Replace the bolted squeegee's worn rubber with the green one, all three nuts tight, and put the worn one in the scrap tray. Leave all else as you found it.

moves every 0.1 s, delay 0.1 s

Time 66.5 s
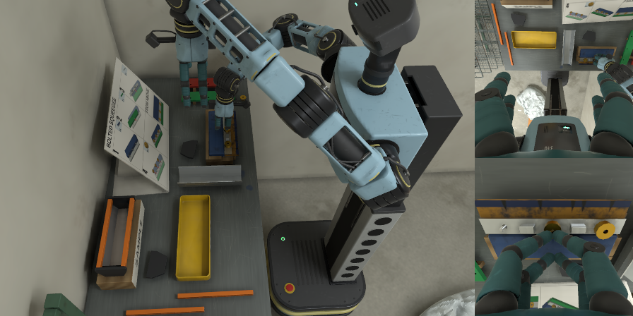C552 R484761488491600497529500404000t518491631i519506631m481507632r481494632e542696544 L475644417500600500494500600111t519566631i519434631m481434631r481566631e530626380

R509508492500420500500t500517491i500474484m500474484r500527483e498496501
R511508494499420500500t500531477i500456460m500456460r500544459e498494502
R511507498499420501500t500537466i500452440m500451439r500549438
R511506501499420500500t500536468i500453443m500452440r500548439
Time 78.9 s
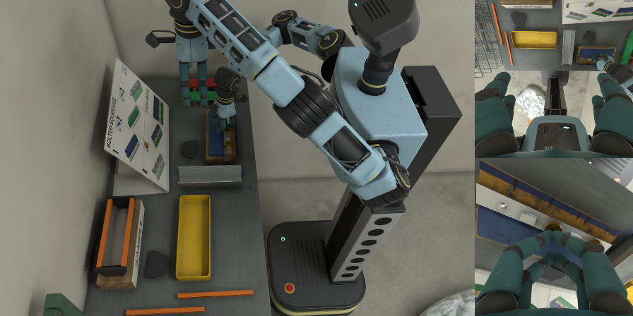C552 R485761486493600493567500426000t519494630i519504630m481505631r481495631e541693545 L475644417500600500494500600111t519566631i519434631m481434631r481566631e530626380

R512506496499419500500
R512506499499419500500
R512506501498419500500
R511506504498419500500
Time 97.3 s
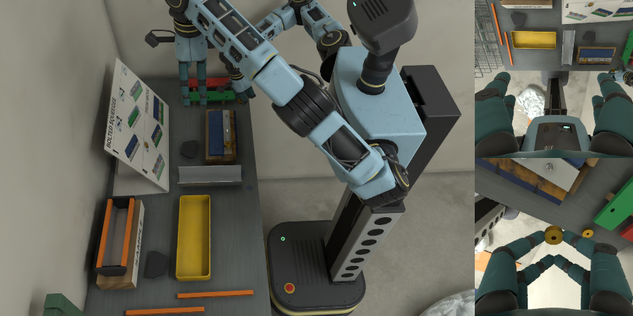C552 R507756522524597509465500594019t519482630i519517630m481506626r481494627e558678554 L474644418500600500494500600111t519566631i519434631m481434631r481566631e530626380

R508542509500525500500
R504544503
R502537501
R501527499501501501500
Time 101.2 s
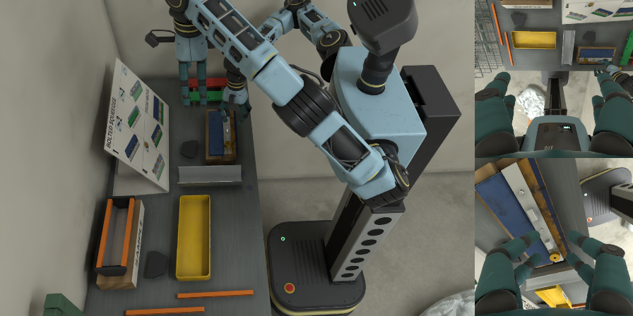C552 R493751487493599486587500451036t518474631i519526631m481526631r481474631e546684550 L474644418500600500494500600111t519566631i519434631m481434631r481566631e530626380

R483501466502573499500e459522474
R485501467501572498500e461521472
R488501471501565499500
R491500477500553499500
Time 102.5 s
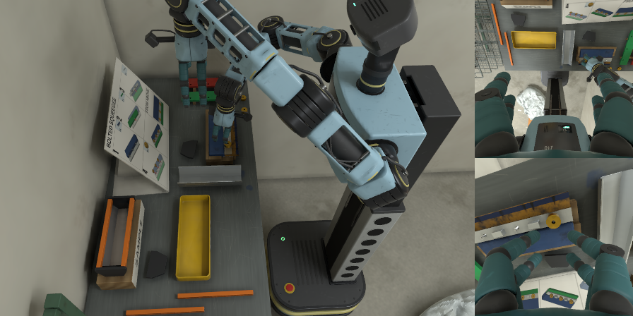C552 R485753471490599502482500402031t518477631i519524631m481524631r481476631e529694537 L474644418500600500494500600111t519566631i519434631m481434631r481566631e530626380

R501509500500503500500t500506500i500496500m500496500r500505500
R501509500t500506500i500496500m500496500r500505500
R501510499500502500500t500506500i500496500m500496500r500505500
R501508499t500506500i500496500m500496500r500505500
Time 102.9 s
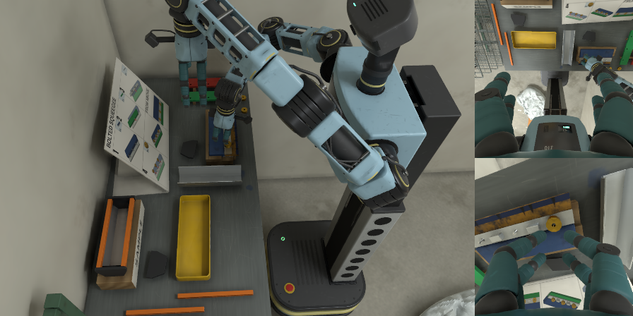C552 R485756472490599502479500402019t518485631i519520631m481519631r481482631e529696536 L474644418500600500494500600111t519566631i519434631m481434631r481566631e530626380

R501507499t500506500i500496500m500496500r500505500
R501505499t500506499i500496500m500496500r500505500
R501505499t500506499i500496500m500496500r500505500
R501505499t500505500i500496500m500496500r500505500
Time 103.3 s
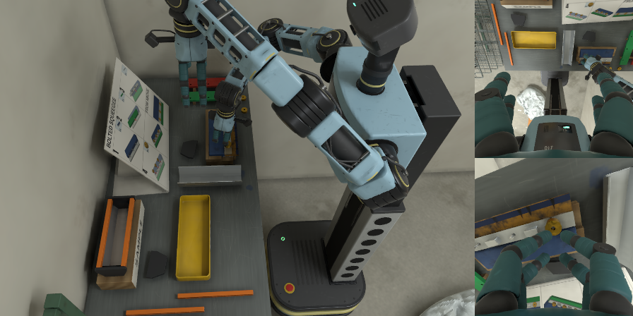C552 R485759472490599502478500402007t518492631i519515631m481514631r481488631e530696536 L474644418500600500494500600111t519566631i519434631m481434631r481566631e530626380

R501506500i500496500m500496500r500505500
R502509499i500496500m500496500r500505500
R502510499500496500500i500496500m500496500r500505500
R502508495500476500500i500496500m500496500
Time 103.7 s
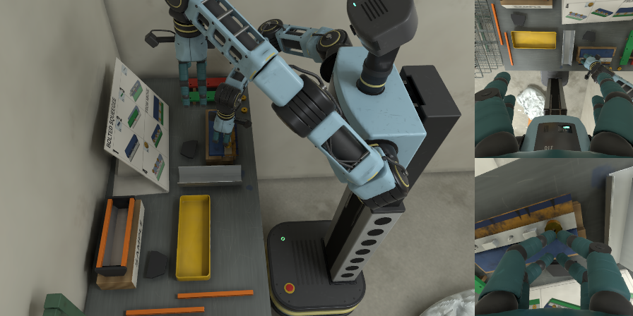C552 R485761472490599502478500402000t518496631i519511631m481510631r481493631e530697536 L474644418500600500494500600111t519566631i519434631m481434631r481566631e530626380

R502508492500451500500i500496500m500496500
R503507489500432500500i500496500m500501500e498494501
R505507489500423500500i500496500e498493502
R507507490500421500500i500499500m500499499e497492501
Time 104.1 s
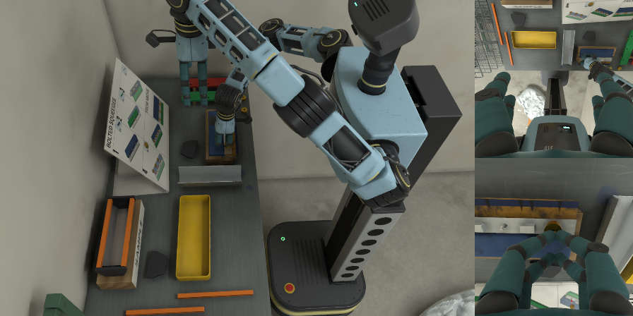C552 R486761469491600497530500405000t519495631i519509631m481509631r481495632e529695536 L475644417500600500494500600111t519566631i519434631m481434631r481566631e530626380

R509508492500420500500t500516491i500476486m500473485r500525484
R511507494499420500500t500530478i500458465m500456463r500542461
R511507497499420501500t500536465i500451443m500451441r500547439
R510506501499420501500t500535467i500453445m500452442r500547440
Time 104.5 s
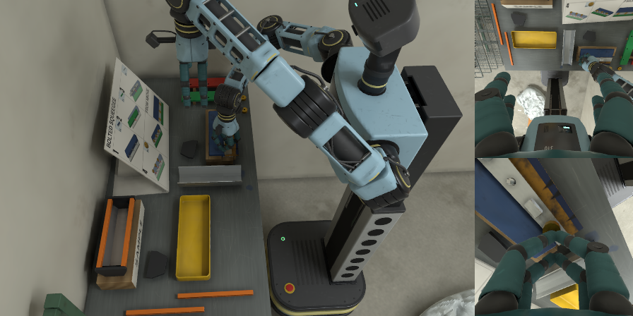C552 R489761465497600491593499464000t519498629i519507629m481506630r481497630e528693536 L475644417500600500494500600111t519566631i519434631m481434631r481566631e530626380

R510506503499420501500t500534468i500453446
R509506506499420500500t500533469m500453443
R508506507499420500500
R506506508499419499500e496494499
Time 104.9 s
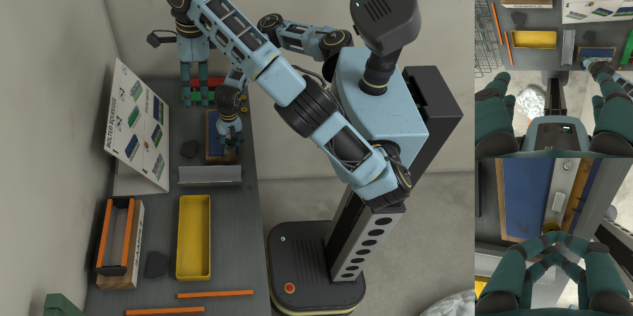C552 R493761467505600492587499550000t519499628i519508629m481506630r481497630e527692536 L475644417500600500494500600111t519566631i519434631m481434631r481566631e530627380

R504506509499419499500e495493498
R502506509499419499500
R501505509499419499500
R499505509499419498500
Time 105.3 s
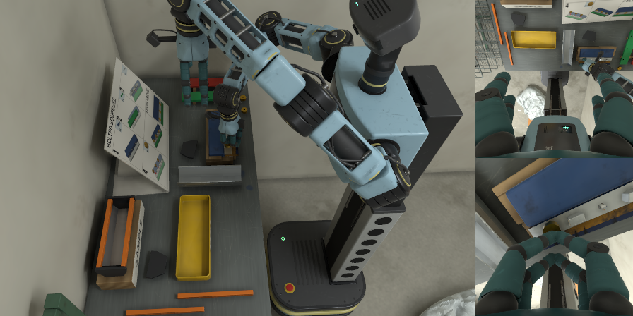C552 R495761471509600500515499599000t519499628i519508629m481506630r481497630e526689535 L475644418500600500494500600111t519566631i519434631m481434631r481566631e530626380

R497505508499419498500
R495505507500420498500
R494506506500420498500
R493505505501419498500
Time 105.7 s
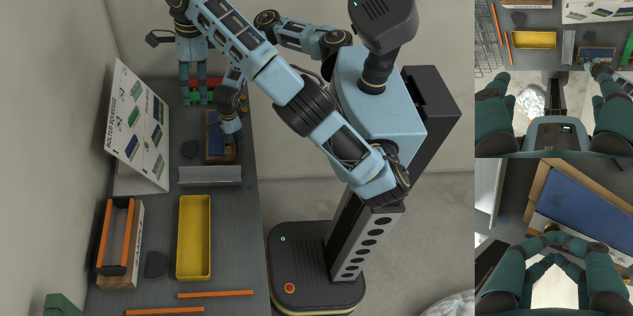C552 R493761474506600507432499573000t519499628i519507629m481506630r481497630e525688535 L474644418500600500494500600111t519566631i519434631m481434631r481566631e530626380

R492505503501419498500e495493497
R491505501501419498500e495492497
R491505498502420498500
R492505496502420499500
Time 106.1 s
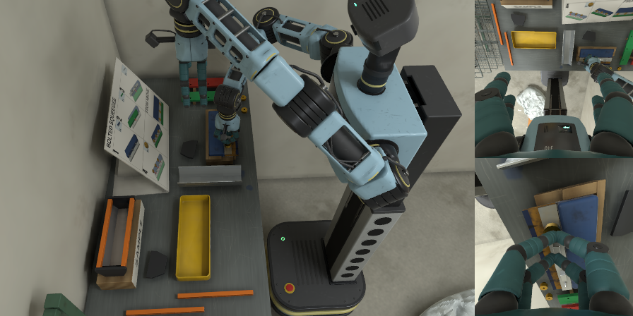C552 R489761475498600509400499492000t519499628i519507629m481506630r481497630e524685535 L474644417500600500494500600111t519566631i519434631m481434631r481566631e530626380

R493505494502424499500
R496505495502444499500
hold
hold
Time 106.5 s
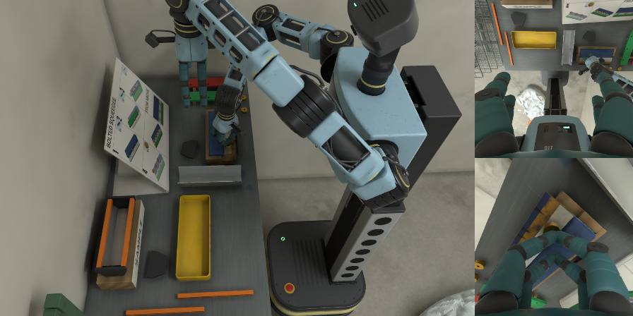C552 R486761473492599506434499425000t519499628i519507629m481506630r481497630e524683535 L474644417500600500494500600111t519566631i519434631m481434631r481566631e530626380

R501506501501496500500
hold
hold
hold
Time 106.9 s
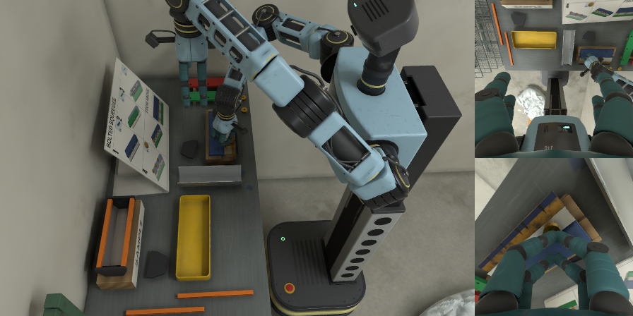C552 R486761473492600505439499421000t519499628i519507629m481506630r481497630e524683535 L475644417500600500494500600111t519566631i519434631m481434631r481566631e530626380

R505500503501525500500t499531474i500455455m500455451r500545449
R508496506501550500500t499527479i500459464m500458461r500542459
R510495506501570500500t500523484i500464472m500463470r500537468
R511495504501577500500t500519488i500468478m500467476r500533474e499504498
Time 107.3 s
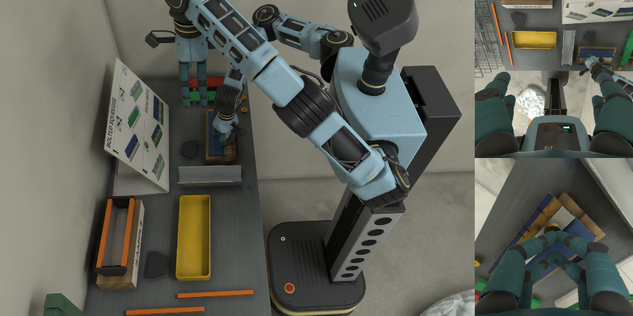C552 R487761474494600508417500444000t518499628i519508630m481506630r481497631e524684535 L474645417500600500494500600111t519566631i519434631m481434631r481566631e530627380

R513497501501579500500t500518489i500470480m500469478r500531477e498503497
R513498498501579500500t500516490i500472482m500471480r500529479
R513499496501580500500t500516491i500473484m500473482r500528481
R511500494501580500500t500515491i500474485m500474483r500527482
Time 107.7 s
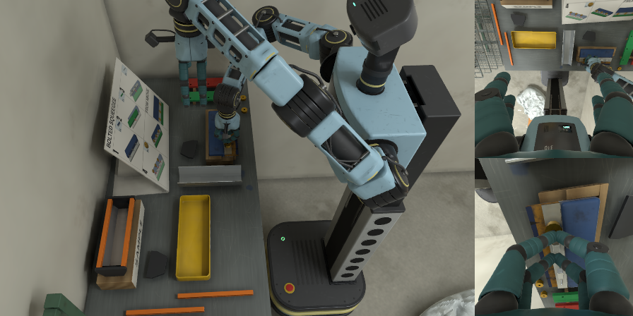C552 R491760475503600510404500529000t519498629i519508630m481506630r481497631e524686535 L474644418500600500494500600111t519566631i519434631m481434631r481566631e530626380

R509500492500580500500t500515492i500475486m500474484r500526483
R508500490500579501500t500514492m500475485
R506500488500579501500i500476486r500525484
R503499487500579501500t500514492e502503501
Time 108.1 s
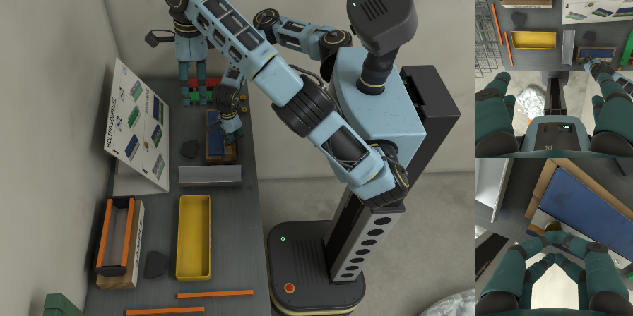C552 R494760472510599504463500593000t519498629i519508630m481506631r481497631e526688536 L474644418500600500494500600111t519566631i519434631m481434631r481566631e530626380

R500500488500579500500m500476485
R498499488500579500500
R495500490500580500500i500477486r500524484
R493499491500580500500i500477487
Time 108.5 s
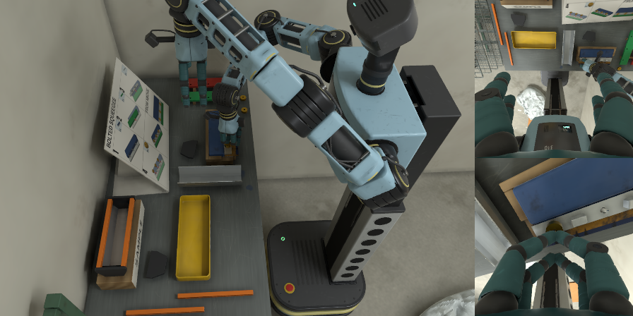C552 R494760468509599495549500587000t519498629i519508630m481506630r481497631e527689536 L474644418500600500494500600111t519566631i519434631m481434631r481566631e530626380

R492500493500580500500m500476486
R491499494500579501500
R490500497500579501500
R490500500500579501500r500524485e502504500
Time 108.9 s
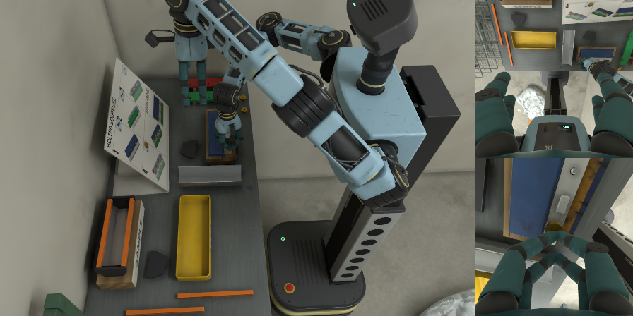C552 R491760466501599490599500515000t519498629i519508630m481506631r481496631e528692537 L474644418500600500494500600111t519566631i519434631m481434631r481566631e530626380

R490500503500579501500e501503500
R491499505500579501500e501503500
R493499507499580501500e501504499
R495499508499580500500
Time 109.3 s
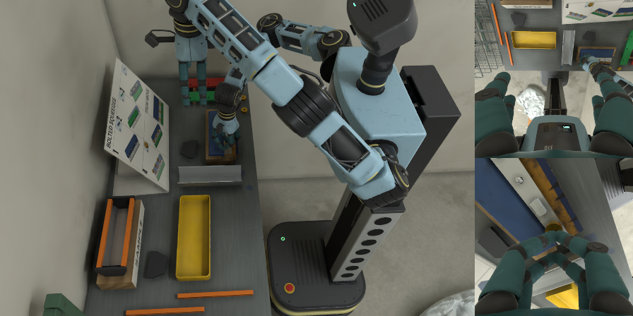C552 R487760467493599493574500432000t519498629i519508630m481506631r481496631e529693537 L474644418500600500494500600111t519566631i519434631m481434631r481566631e530626380

R497499509500580500500
R499500510500575500500
R500505507500554501500
R501510503500526501500
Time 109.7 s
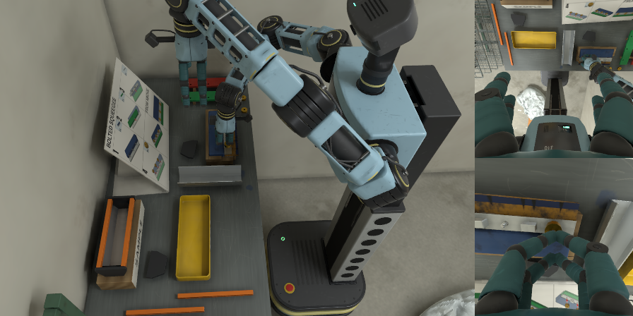C552 R485760471490599500495500400000t519498629i519508630m481506631r481496631e529695536 L474644418500600500494500600111t519566631i519434631m481434631r481566631e530626380

R501509497500487500500
R501506493500454500500
R503506490501432500500
R505506489501423500500e497493501
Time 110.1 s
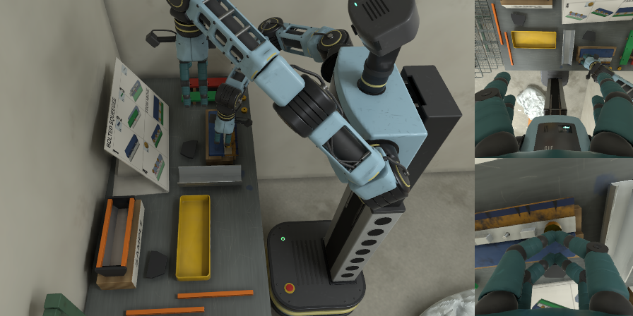C552 R485761470490599498509499400000t519497629i519507629m481506631r481496631e529695536 L475644417500600500494500600111t519566631i519434631m481434631r481566631e530626380

R508506490501420500500
R509506492500419500500
R511506494499419500500
R512506496499419500500
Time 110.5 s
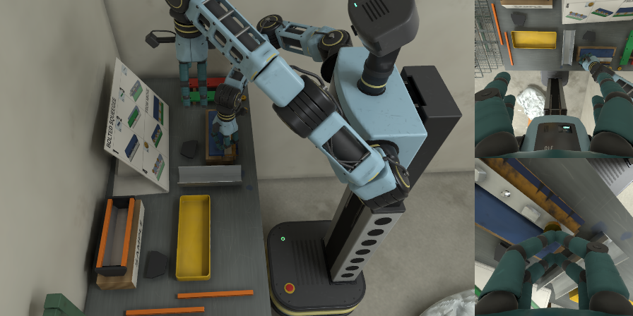C552 R488761467495600492583500444000t519498629i519507629m481506631r481496631e528693536 L475644417500600500494500600111t519566631i519434631m481434631r481566631e530627380

R512506499499419500500
R512506501499419500500e497495499
R511506504499419500500e496494498
R510506506499419500500e496494498
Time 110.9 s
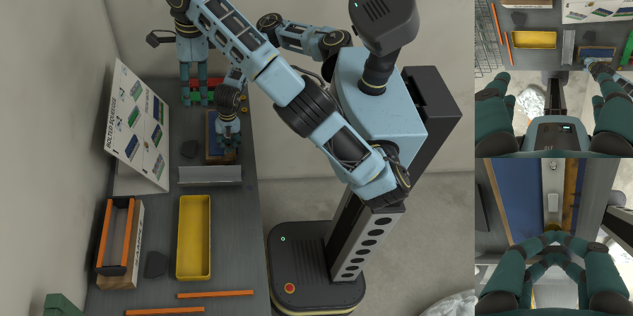C552 R492761466503600491596499530000t519498629i519508629m481506631r481496631e527691536 L475644417500600500494500600111t519566631i519434631m481434631r481566631e530626380

R508506508499419499500
R506506509499419499500
R504505510499419498500
R502505511499419498500
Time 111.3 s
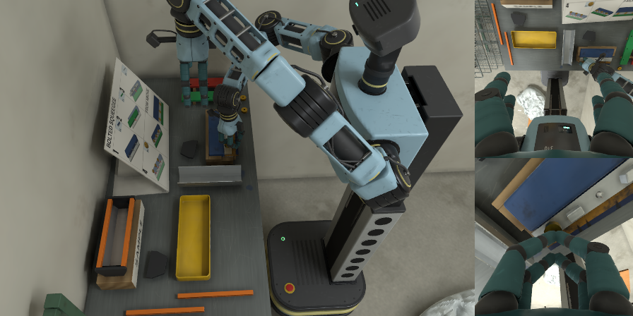C552 R494761469509600498536499593000t519498629i519508629m481506631r481496631e526689535 L475644418500600500494500600111t519566631i519434631m481434631r481566631e530626380

R499505510499419498500
R497505510499419498500
R494505508499419498500e495493497
R492505507500419498500
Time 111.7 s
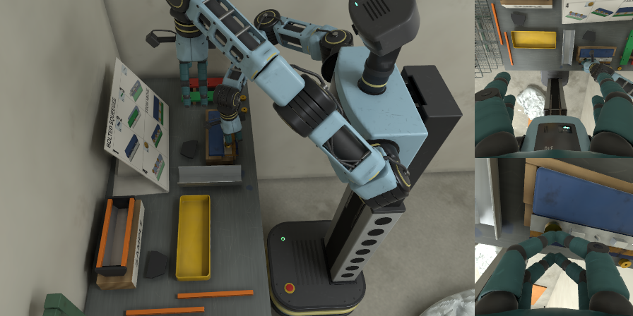C552 R494761473507600506450499587000t518498629i519508629m481506631r481496631e525687535 L475644418500600500494500600111t519566631i519434631m481434631r481566631e530626380

R491505504501419498500
R490505502501419498500
R490505499501419498500
R490506497501419499500
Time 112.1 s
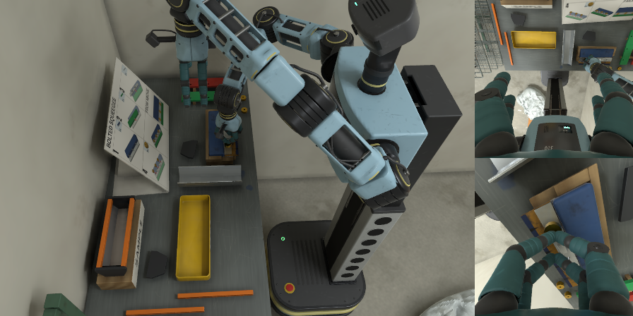C552 R490761475500600510401499515000t518498629i519507629m481506631r481496631e524685535 L475644418500600500494500600111t519566631i519434631m481434631r481566631e530626380

R491506494501419499500
R492506493501423499500e497492499
R495506494501444499500e497495498
R499506496501468500500
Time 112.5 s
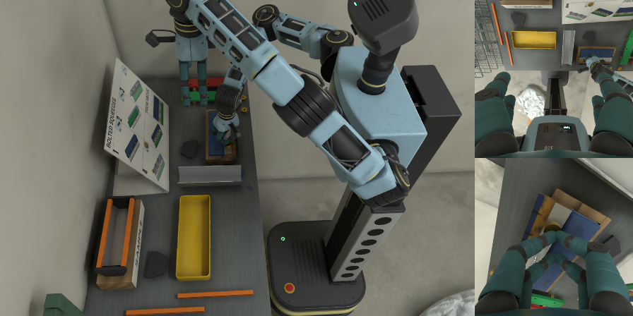C552 R487761474493600507426499433000t518497629i519507629m481506631r481496631e524682535 L474644418500600500494500600111t519566631i519434631m481434631r481566631e530626380

hold
hold
R502506499
hold
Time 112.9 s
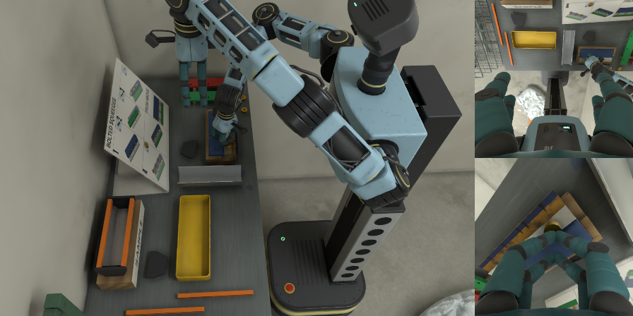C552 R486761473491599505438499421000t519497629i519507629m481506631r481496631e524682535 L474644418500600500494500600111t519566631i519434631m481434631r481566631e530626380

R503503500501512500500
R506498503501536500500
R509495504501559500500
R512495504501573500500
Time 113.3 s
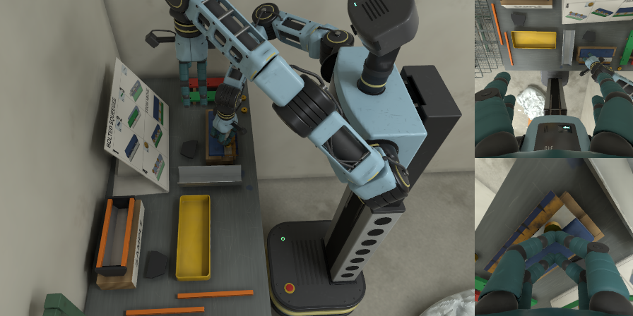C552 R487761474493600507423499436000t518498629i519508629m481506631r481496631e524683535 L474645418500600500494500600111t519566631i519434631m481434631r481566631e530626380

R513496502501578500500
R514498500501579500500e499505498
R513499497500579500500e499504498
R511499494500579500500
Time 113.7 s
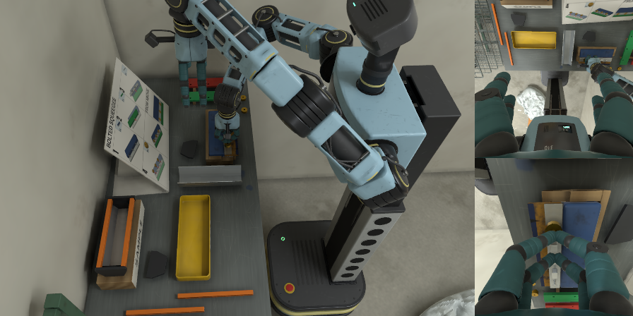C552 R491760475502599510402500517000t519498629i519508630m481506631r481496631e524685535 L474644418500600500494500600111t519566631i519434631m481434631r481566631e530626380

R510500492500579500500
R509500491500579500500
R507500490500579500500
R505500489500580500500
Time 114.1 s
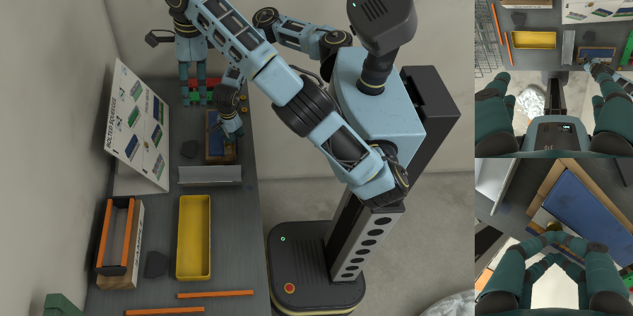C552 R494760473509599505452500588000t519498629i519508630m481506631r481496631e525687535 L474644418500600500494500600111t519566631i519434631m481434631r481566631e530626380

R502500488500580500500
R499500488500580500500e502504500
R496499488500579500500e502502501
R494499490500579500500
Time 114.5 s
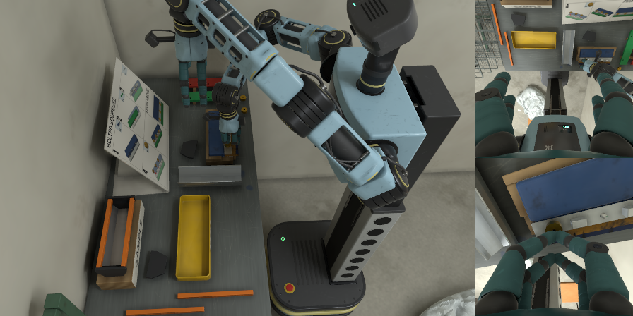C552 R494760469510599496539500592000t519498629i519508630m481506631r481496631e526688536 L474644418500600500494500600111t519566631i519434631m481434631r481566631e530626380

R493499491500579500500
R491500494500579501500
R490500496500579500500
R489500499500579501500
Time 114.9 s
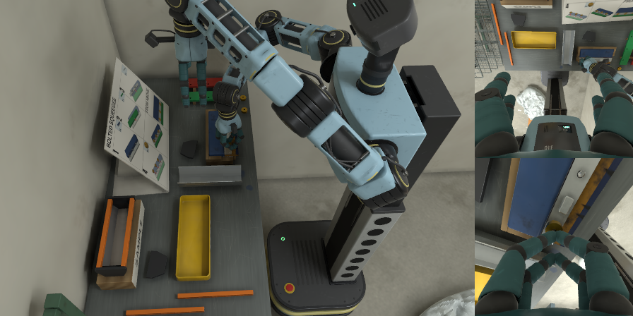C552 R491760466503599490596500527000t519498629i519508630m481506631r481496631e528690537 L474644418500600500494500600111t519566631i519434631m481434631r481566631e530626380

R490499501500579500500e501503500
R491499503500579500500
R492499505500580500500
R494500507500580500500
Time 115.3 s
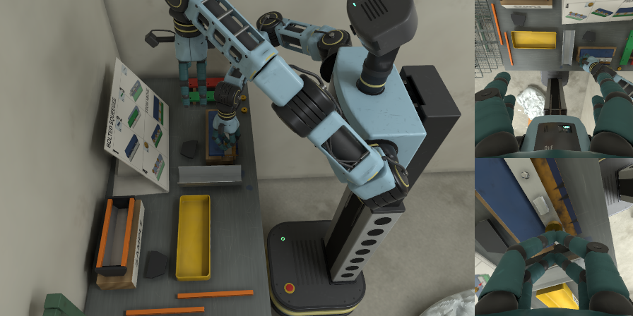C552 R487760467494599491581500442000t519498629i519508630m481506631r481496631e528691537 L474644418500600500494500600111t519566631i519434631m481434631r481566631e530626380

R496500509500580501500
R498499511500579501500
R499502509500566501500e499505497
R500507505500542500500
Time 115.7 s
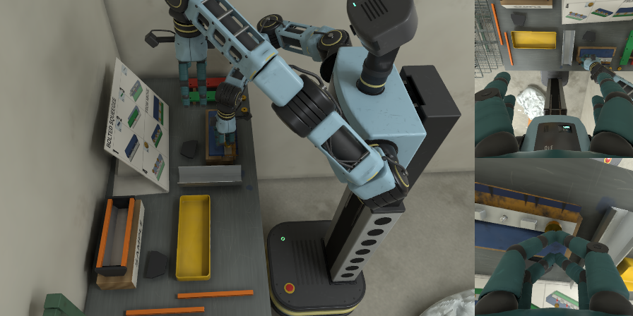C552 R486760470490599499505500400000t519498629i519508630m481506631r481496631e529694537 L474644418500600500494500600111t519566631i519434631m481434631r481566631e530626380

R501509500500506500500
R501507494500469500500
R502506491501441500500
R504506489501426500500
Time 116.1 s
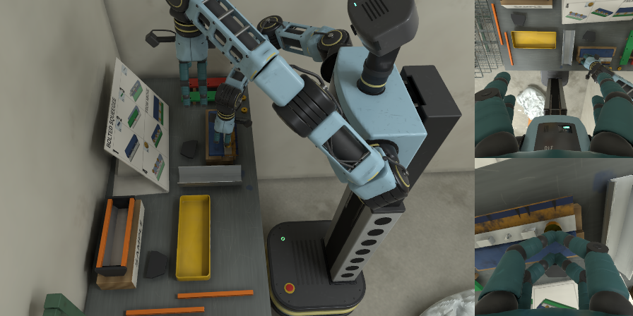C552 R485761470490599499500499400000t519497629i519507629m481506631r481496631e529694536 L475644418500600500494500600111t519566631i519434631m481434631r481566631e530626380

R507506489500421500500
R509506491500420500500e498493501
R511506493500419500500
R512506495500419501500
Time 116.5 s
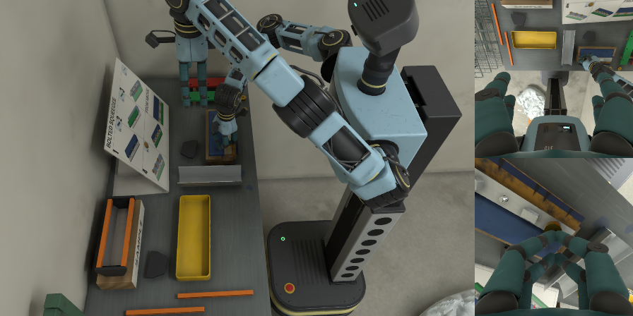C552 R487761467494600492576500435000t519497629i519507629m481506631r481496631e528691536 L474644417500600500494500600111t519566631i519434631m481434631r481566631e530626380

R512506498499419500500
R512506500499419500500
R512506503499419499500
R511506505499419500500
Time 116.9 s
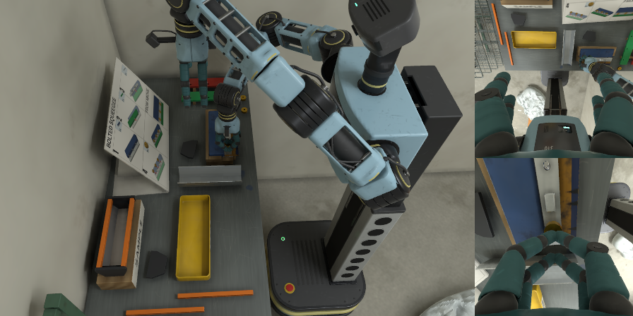C552 R491761466502600491598500520000t519498629i519507629m481506631r481496631e527690536 L475644417500600500494500600111t519566631i519434631m481434631r481566631e530626380

R509506507499419499500e496495498
R507506509499419499500e496495498
R505506510499419498500t500514493e495494497
R503506511499419498500
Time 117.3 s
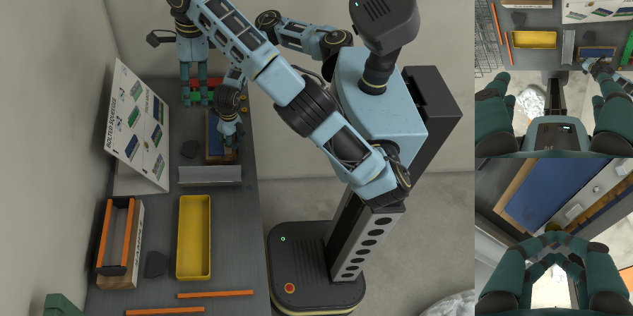C552 R494761469508600497545499589000t519498629i519508629m481506631r481496631e525688535 L475644417500600500494500600111t519566631i519434631m481434631r481566631e530626380

R500506511499419498500
R498506511499419498500
R495506510500419498500
R493506508500419498500
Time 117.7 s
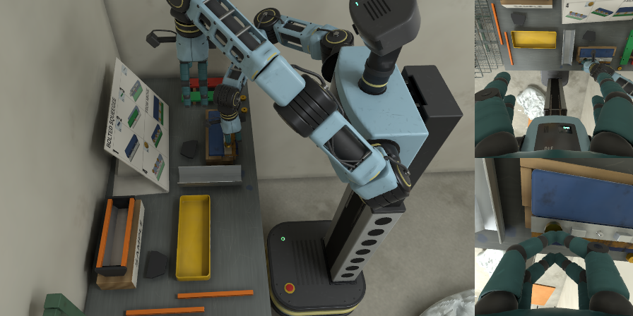C552 R494761473508600504459499591000t519498629i519508629m481506631r481496631e525686535 L475644418500600500494500600111t519566631i519434631m481434631r481566631e530626380

R491506506501419498500e495494497
R490506503501419498500e495493497
R489506501501419498500e495493497
R489506498501419499500e496494497
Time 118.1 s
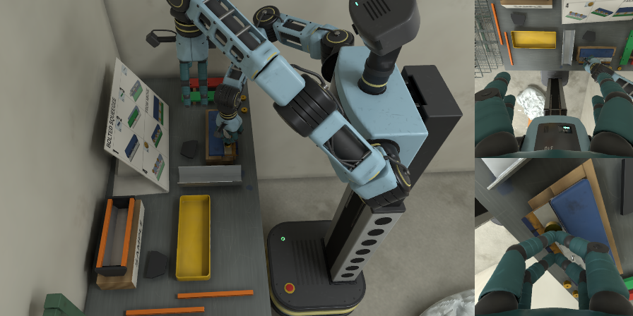C552 R491761475501600509403499524000t519498629i519508629m481506631r481496631e524684535 L475644418500600500494500600111t519566631i519434631m481434631r481566631e530626380

R490506495501419499500
R491506493502419499500
R493506493502433500500
R497506494502457500500
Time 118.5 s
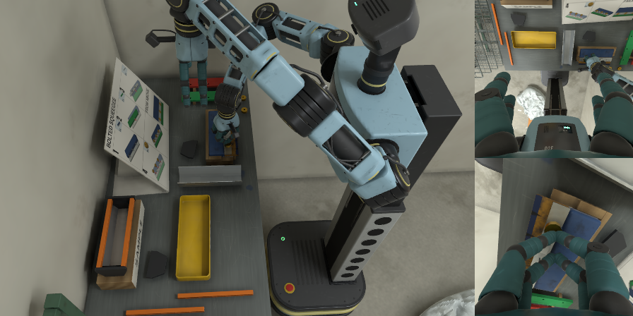C552 R487761474493600507421499439000t519498629i519507629m481506631r481496631e523681535 L474644418500600500494500600111t519566631i519434631m481434631r481566631e530626380

R500506497501479500500
hold
hold
hold
